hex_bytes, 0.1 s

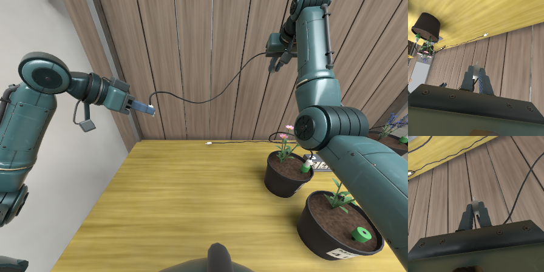R 269 84 575, 11 74 66, -99 0 16, 14. L -171 174 390, 57 60 57, -71 0 71, 14. Base. Camera 546, 0 57 82, 100 0 0

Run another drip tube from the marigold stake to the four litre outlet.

800800800800800800FF2800800800800800800FF27BF762817
